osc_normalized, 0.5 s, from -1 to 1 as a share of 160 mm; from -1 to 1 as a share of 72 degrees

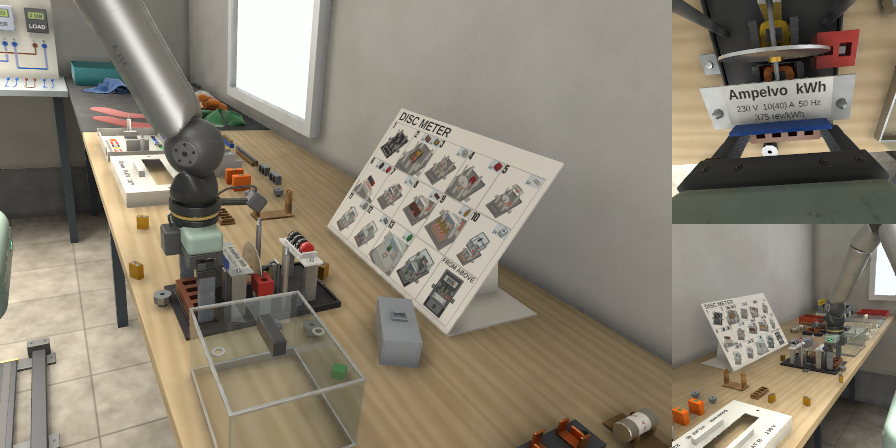R 387 -206 25, 0 0 -100, 0 -100 0, 95. Base. Camera 229 -834 414, 49 79 -38, 87 -49 10

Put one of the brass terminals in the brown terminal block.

[0.000, 0.001, 0.037, 0.000, 0.000, 0.000, -1.00, 0.000, 0.000, 0.000]
